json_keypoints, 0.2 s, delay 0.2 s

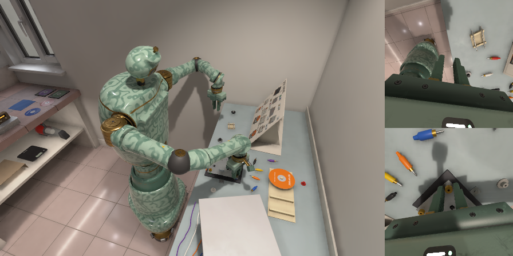R 586 -99 38, 0 0 -100, -52 -86 0, 21. L 393 313 133, 1 0 -100, 91 -42 1, 21. Base. Camera 617 -753 857, -27 73 -63, 95 31 -5
{"right": {"points": [585.8, -98.7, 157.7, 596.2, -81.2, 37.7, 575.0, -116.3, 37.7]}, "left": {"points": [391.6, 312.7, 252.9, 411.4, 304.7, 133.1, 374.4, 321.8, 132.8]}, "base": [0.0, 0.0, 0.000]}

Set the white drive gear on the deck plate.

{"right": {"points": [581.7, -102.7, 178.5, 592.0, -85.2, 58.5, 570.8, -120.3, 58.5]}, "left": {"points": [391.5, 312.7, 253.0, 411.4, 304.7, 133.1, 374.3, 321.9, 132.8]}, "base": [0.1, -0.1, 0.000]}
